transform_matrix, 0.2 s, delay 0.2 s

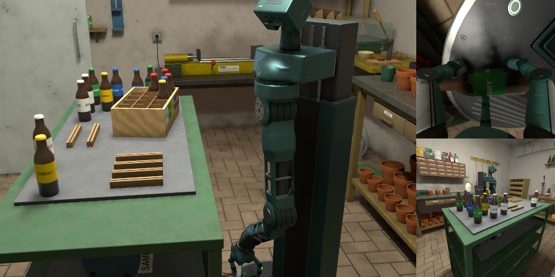R 37 -170 275, -4 6 -100, -6 100 7, 92, tips 0 -55 153, 47 27 153, -47 27 153. Base. Camera 1006 855 1422, -57 -74 -36, -79 62 -1
matrix: -0.997 -0.061 -0.037 0.037 -0.063 0.996 0.065 -0.170 0.033 0.067 -0.997 0.275; gripper: 0.092; thumb: 0.000 -0.055 0.153; index: 0.047 0.027 0.153; middle: -0.047 0.027 0.153
base: 0.000 0.000 0.000

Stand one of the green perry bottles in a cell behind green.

matrix: -0.997 -0.061 -0.037 0.037 -0.063 0.996 0.064 -0.171 0.032 0.066 -0.997 0.275; gripper: 0.065; thumb: 0.000 -0.040 0.153; index: 0.035 0.020 0.153; middle: -0.035 0.020 0.153
